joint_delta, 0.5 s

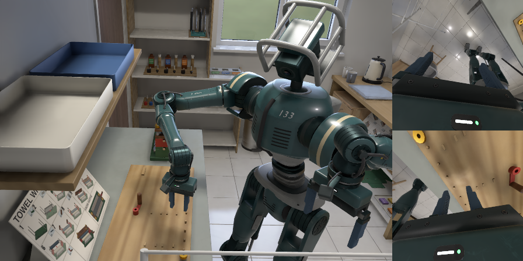R joints 81 30 -99 105 -100 81 35, 411 -91 109, -1 -2 -100, 66 -76 1, 40. L joints 19 104 6 121 115 -104 33, 298 388 370, 0 0 -100, 0 -100 0, 110. Torso joints 485. Base. Camera 864 690 887, -48 -74 -47, -85 53 4

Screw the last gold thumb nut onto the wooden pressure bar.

R468283484242510456081500
